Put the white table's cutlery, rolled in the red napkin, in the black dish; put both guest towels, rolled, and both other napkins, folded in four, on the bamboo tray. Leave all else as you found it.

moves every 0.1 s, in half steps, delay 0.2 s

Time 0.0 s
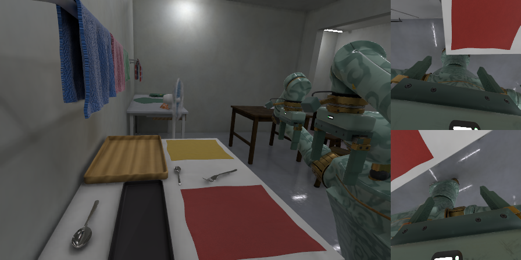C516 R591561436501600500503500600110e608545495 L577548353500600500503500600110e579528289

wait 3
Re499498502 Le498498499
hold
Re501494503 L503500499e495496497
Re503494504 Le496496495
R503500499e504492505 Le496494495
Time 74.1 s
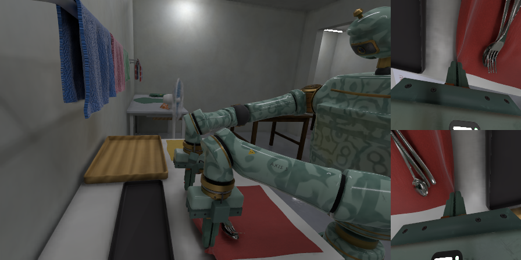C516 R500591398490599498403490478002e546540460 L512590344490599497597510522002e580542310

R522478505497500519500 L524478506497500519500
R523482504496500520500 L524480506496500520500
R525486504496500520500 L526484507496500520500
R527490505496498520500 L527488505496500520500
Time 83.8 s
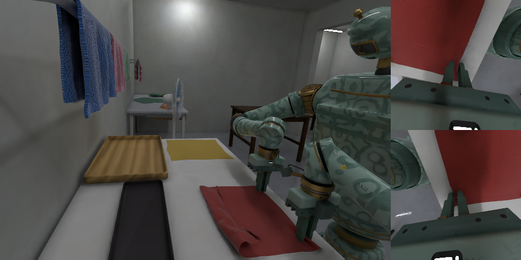C516 R563598411497600500403497477010e554554482 L572597357496600499597504523009e601557292

R500502500500500500497
hold
hold
hold
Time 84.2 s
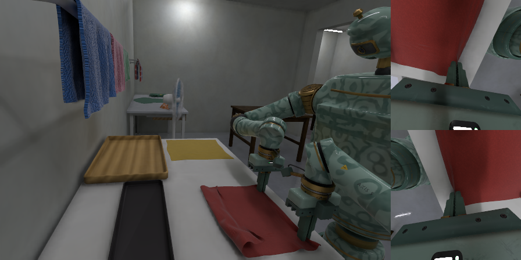C516 R563598411496600499403496477002e554554482 L572597357496600499597504523003e601557292

hold
R498496499499500502508 L500496500497502501500
R496488500498500504500 L498488499498502504500
R494474499497500505500 L496478500500500504500
R492466498499500506500 L494468499499498506500
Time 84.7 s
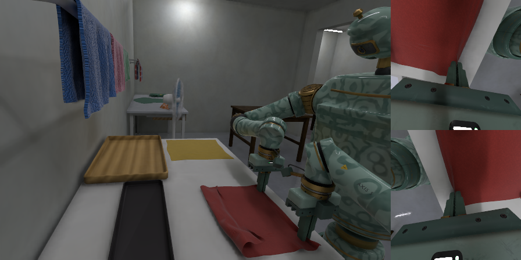C516 R563597410496600499403495477002e554553482 L572596357495600499597505522002e601556291

R489462496501500507500 L490464497498500508500
R486462497499500506500 L486462497498500508500
R480460496498502508500 L480460496499500506500
R475458496498502508500e490474497 L478458495499500506500e485472499
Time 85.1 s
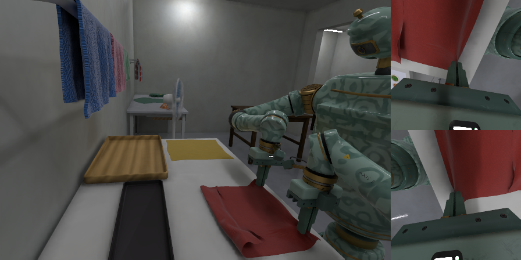C516 R560590410491600498403491477002e551547481 L570590357490600498597510522002e597550290

R473456495499500506500 L474456493499500506500e486472501
R472456494499500506500 L472456494499500506500e486470501
R467458493 L471458495497500505500
R464462494 L469462494
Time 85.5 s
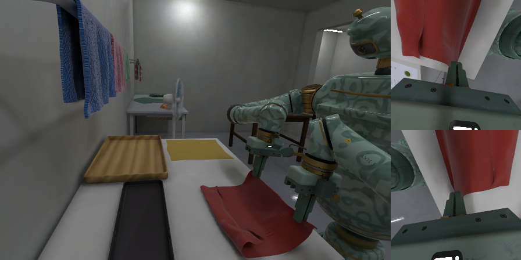C516 R555581409486599497404485478002e548540480 L565580355486599497596515522002e594544290

R463464493 L465468492
R461468492 L464472492
R459470491500500500500 L465472492501500498500
R458470493501500498500 L465474492502500496500
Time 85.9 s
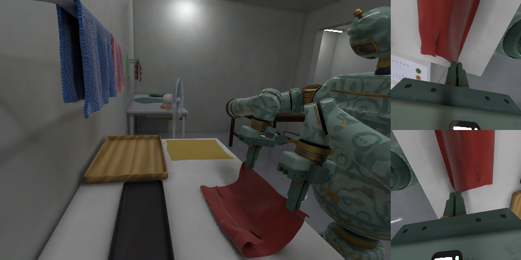C516 R547572407485599496404484478002e547534479 L558573354484599496596516522002e591538291

R456472492501500498500 L463476493
R456476492499500497500e496494486 L459478491501500498500e488494514
R456482492500500496500e495500484 L457484490500500496500e487500516
R455488491503500495500 L456490489501500494500
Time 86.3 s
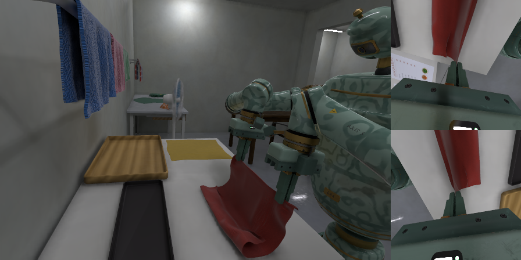C516 R537566405486599497403486478002e546531477 L550567352486599497597514522002e589535293

R450492491503500495500 L453492490501500494500
R450494491500500496500 L451496489500500496500
R452498492500500496500 L453500490500500496500
R455506491501500494500 L456504489500500496500
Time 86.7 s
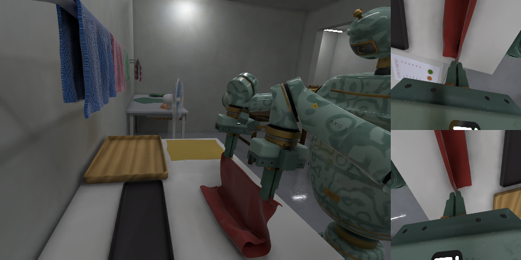C516 R527564403491600498403491478002e544530472 L539565350491600498597509522002e585534297

R455514491 L456512489502500496500
R455518491502500496500e500520466 L457520490502500496500
R455520491503500495500 L459522491500500496500
R456524492503500495500 L460522490500500496500e486520534
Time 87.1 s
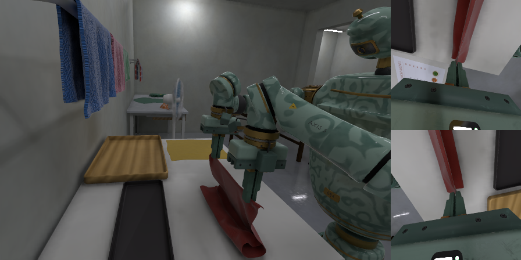C516 R517566401496600499403496478002e544532465 L529567348496600499597504522002e582536302

R459528491502500496500 L465526490500498496500e488522534
R461530492501500498500 L468528492500498496500
R464536494501502498500 L470532493499500497500
R469540494501502498500 L474534493499500497500
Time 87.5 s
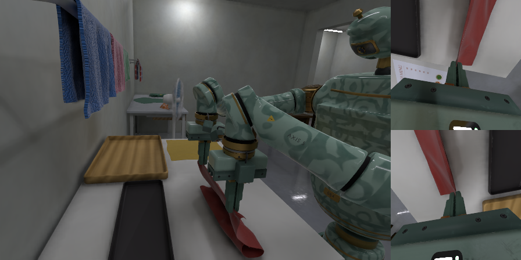C516 R507571398501600500403501477002e545535457 L521572346500600500597500523002e579539310

R471540495501500498500 L476536494
R471540495 L476536494500500500500
R474538497500500500500 L481534494500500500500
R479536497501500498500 L485532494498500499500
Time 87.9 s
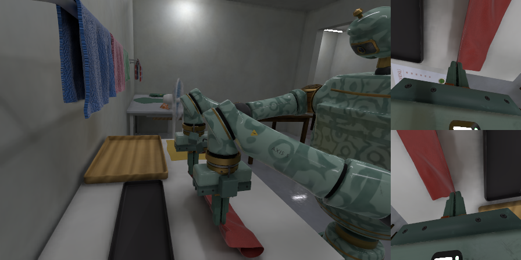C516 R500579397503600500403503478002e546538449 L515580344503600501597497522002e578542316

R483534498 L489530496498500499500
R487532500 L490528497500500500500
R489530499502500501500 L492526498500500500500
R491530500 L493524496
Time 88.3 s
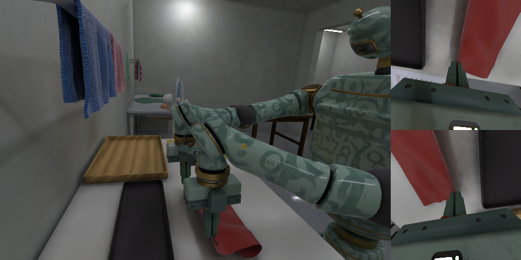C516 R496587396505600500403505478002e547539443 L511587344504600501597495522002e577544321

R491524500 L495520497500500500500
R495516502500500500500 L496516498
R496506503
R499502502
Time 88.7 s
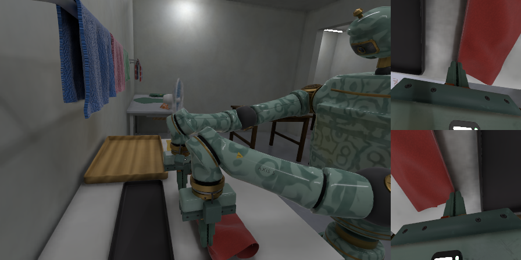C516 R494593395505600501403505478002e548539439 L510592344505600502597495522002e576545323

hold
hold
L501500498
hold
R496500503501500503500 L497500496
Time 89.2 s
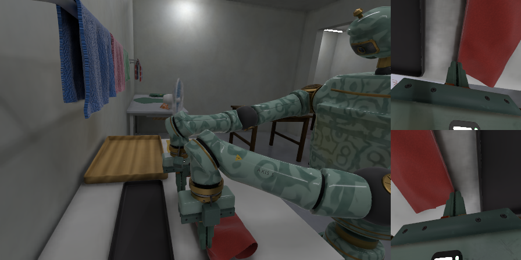C516 R493594395505600501403505478002e548539439 L509592343505600501597495522002e576545323

R493500501 L493500496498500504500
R488500500500500504500 L487502495497500505500
R485500499500500509500 L483502493496500507500
R483500498500500509500 L481502494498500508500
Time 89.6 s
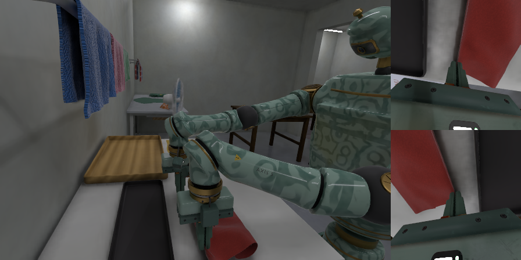C516 R492594395504600500403504477002e549538438 L508593343503600501597497522002e576545324

R484502500500500509500 L482502495498500508500
R487500500 L487500495498500508500
R491500500499500506500 L489500496
R496498500 L495500497498500504500
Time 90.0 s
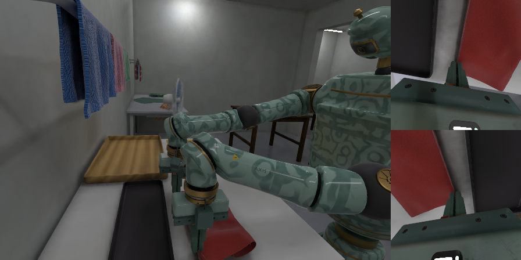C516 R489594394499600499403498477002e549537437 L504593342498600500597502522002e576544325

L498498499
R499498502
hold
hold
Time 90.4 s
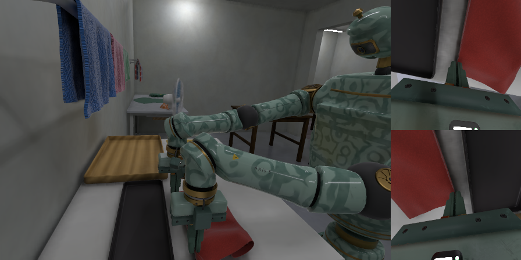C516 R488594394497600499403497477002e549538437 L503594342496600499597504522002e575544325

R501498503502502501524 L501498498500500500524
hold
R500498500500500500500
hold
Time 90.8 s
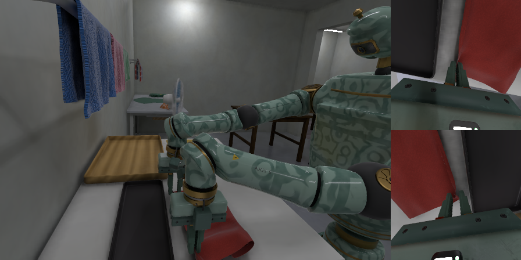C516 R488594394497600499402497478026e549538437 L503594341497600499597503522026e575544325

hold
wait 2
R500492500 L499492502
R500484500 L497486501
R498476499499500502500 L498478499499500502500
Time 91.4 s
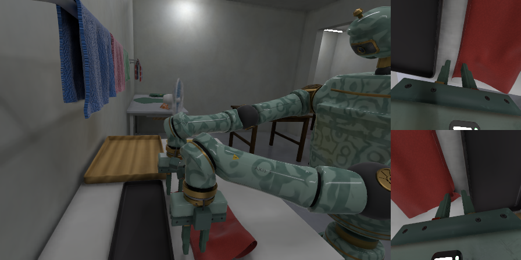C516 R488594394497600499403497478026e549537437 L503593342497600499597504522026e575543325

R500472500 L498474499
R508470498497500501500 L503474504501500503500
R519472499496500500500 L513474509504500502500
R532476499495500497500 L525476516507500499500
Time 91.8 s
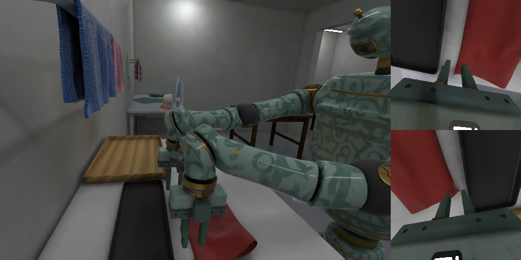C516 R488588394496600498403496478026e548536439 L502588342495600499597505522026e575542324

R543476496493500496500 L534478521508500498500
R549478497491500495500 L538478523510500499500
R551478498492500493500 L538478523510500499500
R551478498492500493500 L539478524511500497500
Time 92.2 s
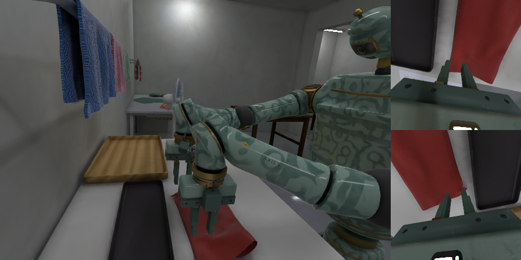C516 R496583393498600493403496478026e547541449 L509583346495600505597504522026e578545318

R549478497492500493500 L538478523511500497500
R540482497492500493500 L531482519508500498500
R531488497494500494500 L524488515505500498500
L513494509
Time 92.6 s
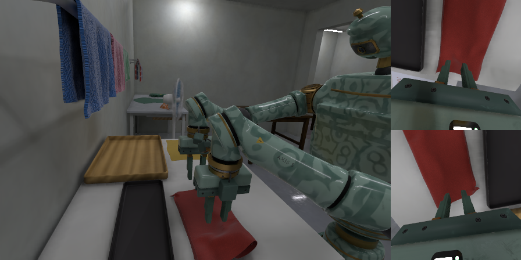C516 R506579393502599487402499478026e547543457 L516579350496599512597501522026e580546313

hold
R502498501 L501498498501500498500
hold
hold
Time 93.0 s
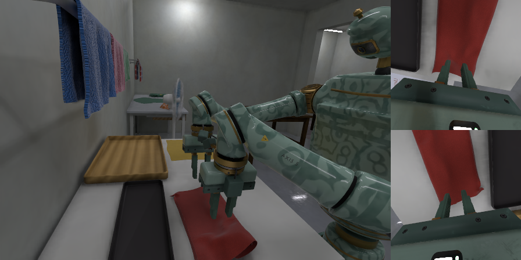C516 R508578393503599486402500478026e547544458 L518578351497599513597500522026e581546312

R507504495500500500540 L506504506500500500540
R516508488500500500540 L511508508500500500540
R525514484500500500534 L517514511500500500540
R530518478 L522518514500500500513
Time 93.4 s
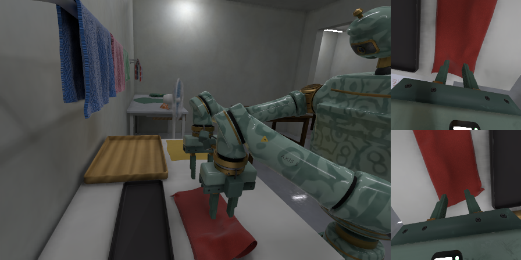C516 R510579392503599486402500478066e547544458 L519579352497599513597500522062e581547312

R533520477 L525520516e513526498
R533520477 L525518516
R528520481 L522520514
R524520486 L517522511
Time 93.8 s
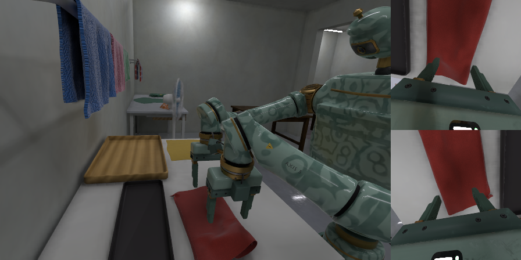C516 R516584387503599486402500478075e548548456 L524583355497599513597500523075e584552311

R516522491 L511522508
R509524496 L509524505
R505526498 L504524500
R503526499 L504524502
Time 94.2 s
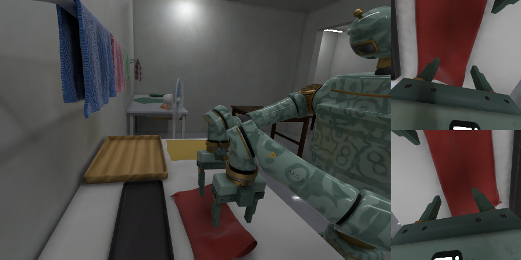C516 R520589385503599486402500478075e550551456 L526589357497599513597500523075e586555311

R502526501 L502524501
R502526501 L502524501
R502520501 L502520501
R502514501 L503514499
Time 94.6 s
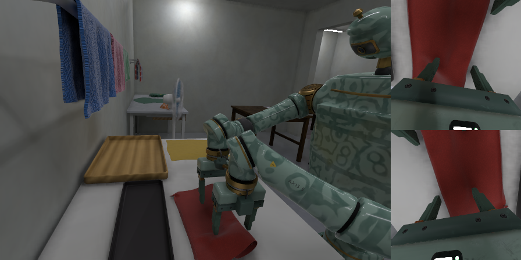C516 R520595385503599486402500478075e552555456 L526594357497599513597500523075e587559312

hold
hold
hold
hold
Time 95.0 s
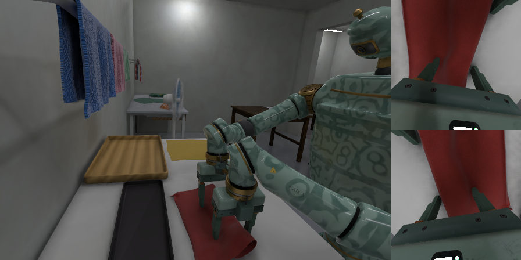C516 R520597385503599486402500478075e552556456 L527596357497599513597500523075e588560312

R503498499500498500497 L500500500500500500497
hold
R500500500500500500497 L502498501500500500497
L502498501
R502498501500500500497 L502498501500500500497
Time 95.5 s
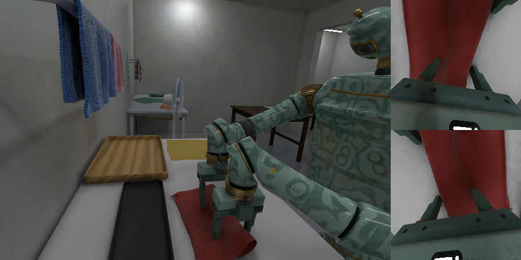C516 R520597385503599486403500478069e552556456 L527596357497599513597500523070e588560312

hold
R500498500500500500497 L500498500502500501497
hold
R500500500500500500497 L502500501500500500497
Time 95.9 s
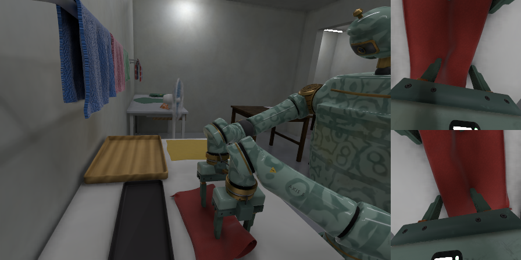C516 R520596385503599486403500478063e552556456 L527596357497599514597500523064e588560312

R502500501 L502500501
R502500501500500500497 L502500501499500502497
hold
R503498499500500500497 L501498498500500500497
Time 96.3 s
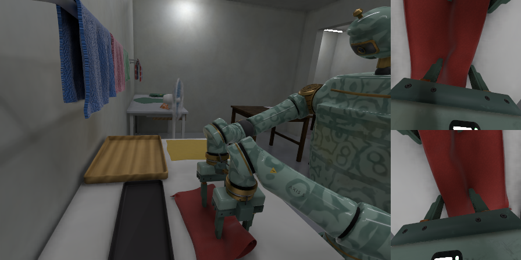C516 R520597385504599486403500478057e552556456 L527596357497599514597500523058e588560312

L500498500
R500498500500500500497 L500498500500500500497
hold
R500500500500500500497 L502500501500500500497
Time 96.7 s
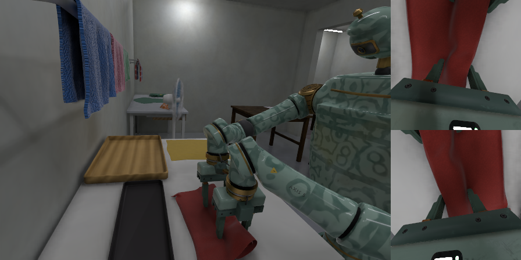C516 R520597385504599486403500478051e552556456 L527596357497599514597500523052e588560312

L502500501
R502498501500500500497 L502500501500500500497
R502498501 L500498500
R502498501499500502497 L500498500500500500497
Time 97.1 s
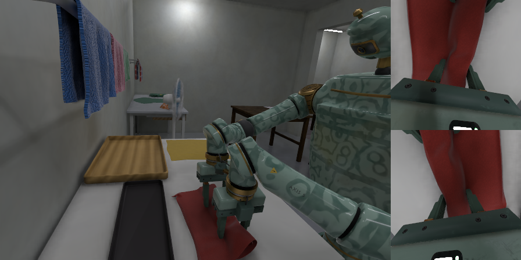C516 R520597385504599486403501478045e552556455 L527596357497599514597500522046e588560312

hold
R500500500500500500497 L502498501500500500497
hold
R500498500500500500497 L501500498500500500497
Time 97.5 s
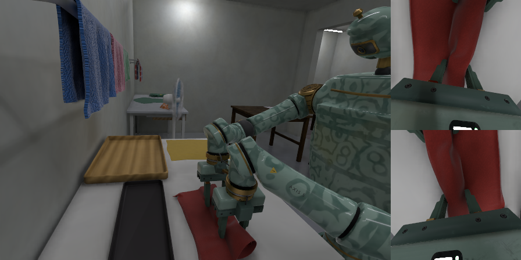C516 R520597385503599486403500478039e552556456 L527596357497599514597500523040e588560312

R502498501
R502498501500500500497 L502500501500500500497
L502498501
R501500498500500500497
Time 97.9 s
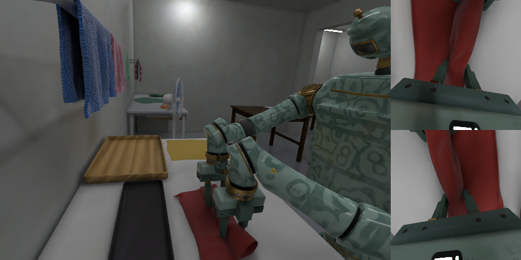C516 R520596385503599486403500478033e552556456 L527596357497599514597500523036e588560312

hold
R502498501500500500497 L500500500500500500497
hold
R500500500500500500497 L502498501500500500497
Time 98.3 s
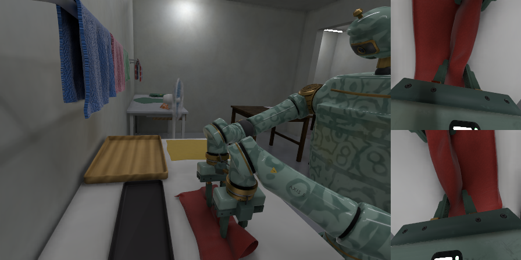C516 R520596385503599486403500478027e552556456 L527596357497599514597500522033e588560312

hold
R502498501500500500497 L500498500500500500497
R502498501 L500500500
R500500500500500500497 L502500501500500500497
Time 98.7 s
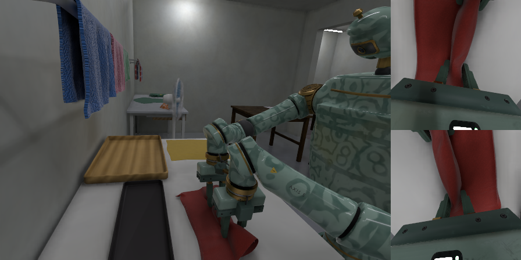C516 R520597385504599486403500478022e552556456 L527596357497599514597500523028e588560312

hold
L501500498499500502497
hold
hold
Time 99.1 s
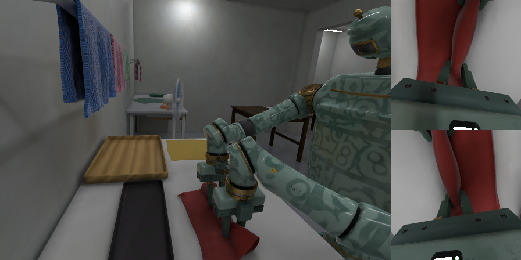C516 R520597385504599486403500477021e552556456 L527596357497599514597500523025e588560312

hold
R499492502 L502494501
R499486502 L500488500
R498478499 L498480499500502500497
R498474499502500501497 L498472499
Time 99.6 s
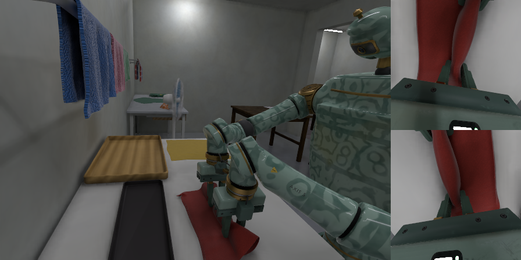C516 R520596385504599486403500477021e552555456 L527595357496599513597500523024e588559312

R498470499501500503500 L498468499500500500497e491486500
R496470500498500504497 L496470498499500502500
R493466501498500508500 L491466500498500508497
R487462500498500512497e496492503 L489464499497500514500
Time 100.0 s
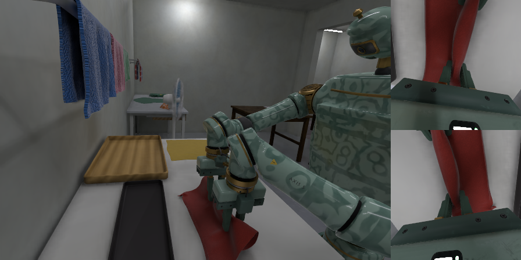C516 R520590384502599486403499477018e550552456 L526590357496599513597501523020e586556311

R485462499498500517500 L487462500496502516500
R483462498496500520500 L483460498495502518500
R478464499495500522500 L479464497496500520500
R476470498496500520500 L477472496495500522500
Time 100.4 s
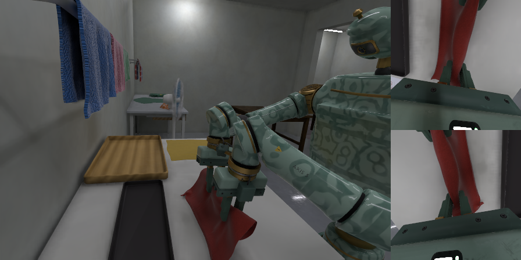C516 R517583384492598484403489478017e549550457 L523582357486598511597511522020e585553310

R472482496496500520500 L473482495495502522500
R466490495496500520500 L469490494496502520500
R466494495495500522500 L467496493496502520500
R466496495495500522500 L465496492496502520500
